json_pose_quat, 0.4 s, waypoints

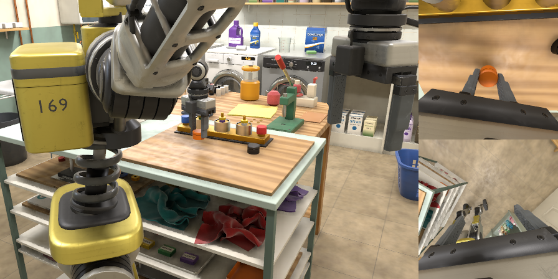R 341 -317 314, 0 0 -100, 0 -100 0, 110. L 331 419 70, 0 0 -100, 50 -87 0, 39. Base. Camera -26 -730 482, 31 89 -34, 95 -33 0
{"right": {"position": [0.341, -0.317, 0.314], "rotation": [0.000, 1.000, 0.000, 0.000], "gripper": 0.110}, "left": {"position": [0.331, 0.419, 0.070], "rotation": [0.001, 0.967, 0.256, 0.000], "gripper": 0.039}, "base": [0.000, 0.000, 0.000]}

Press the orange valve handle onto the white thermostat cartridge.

{"right": {"position": [0.342, -0.317, 0.314]}, "left": {"position": [0.458, 0.441, 0.138], "gripper": 0.029}}
